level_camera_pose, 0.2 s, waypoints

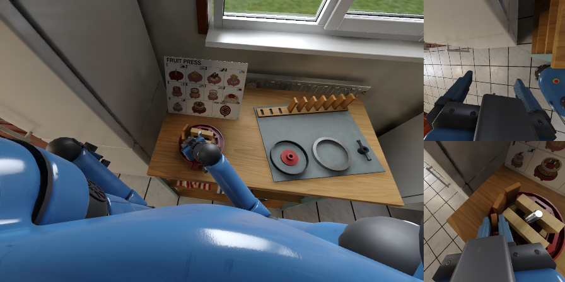R -112 658 335, -47 71 52, 74 0 67, 21. L -476 617 253, -30 92 27, 87 38 -32, 94. Base. Camera 785, 0 88 48, 100 0 0
R472665334453571552574500567021 L381654313470592527587538468094 B500500500

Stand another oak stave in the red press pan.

R472661334453571552574500567021
